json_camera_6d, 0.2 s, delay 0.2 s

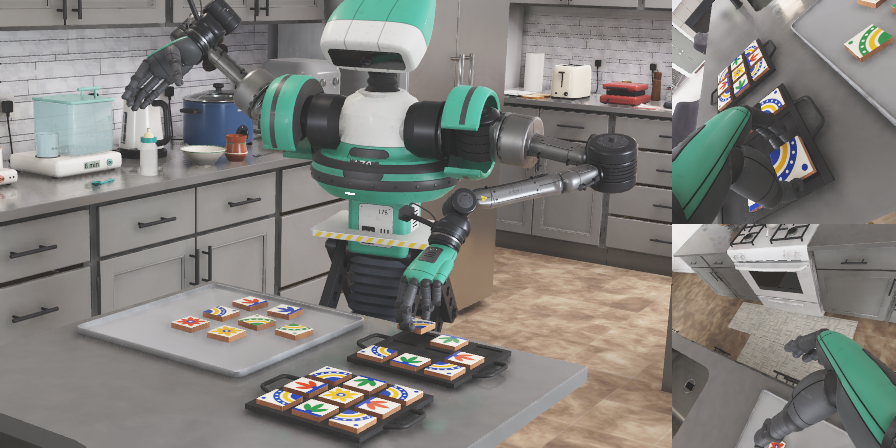R -350 -258 2117, -11 75 -65, -89 21 39, 96, tips 15 -12 123, 21 106 124, 4 106 125, -13 107 122, -28 104 102. L 144 170 1978, -4 98 21, 58 -15 80, 46, tips 15 -17 124, 24 -77 126, 6 -77 125, -10 -42 56, -22 -42 51. Base. Camera 632, 3 -98 -21
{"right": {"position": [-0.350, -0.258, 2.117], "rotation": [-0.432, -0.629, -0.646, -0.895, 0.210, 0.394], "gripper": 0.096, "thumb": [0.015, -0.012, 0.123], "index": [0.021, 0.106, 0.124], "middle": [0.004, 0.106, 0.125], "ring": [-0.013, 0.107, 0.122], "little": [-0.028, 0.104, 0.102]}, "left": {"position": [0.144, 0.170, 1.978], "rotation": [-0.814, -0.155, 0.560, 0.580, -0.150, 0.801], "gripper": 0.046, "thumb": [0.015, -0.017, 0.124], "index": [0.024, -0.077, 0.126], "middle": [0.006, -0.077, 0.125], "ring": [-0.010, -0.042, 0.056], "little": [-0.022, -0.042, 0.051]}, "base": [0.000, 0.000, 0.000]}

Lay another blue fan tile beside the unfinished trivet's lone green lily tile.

{"right": {"position": [-0.350, -0.258, 2.117], "rotation": [-0.433, -0.629, -0.646, -0.895, 0.210, 0.395], "gripper": 0.096, "thumb": [0.015, -0.012, 0.123], "index": [0.021, 0.106, 0.124], "middle": [0.004, 0.106, 0.125], "ring": [-0.013, 0.107, 0.122], "little": [-0.028, 0.104, 0.102]}, "left": {"position": [0.145, 0.172, 1.977], "rotation": [-0.819, -0.145, 0.555, 0.573, -0.153, 0.805], "gripper": 0.031, "thumb": [0.015, -0.028, 0.123], "index": [0.023, -0.072, 0.125], "middle": [0.006, -0.071, 0.124], "ring": [-0.010, -0.042, 0.057], "little": [-0.021, -0.041, 0.052]}, "base": [0.000, 0.000, 0.000]}
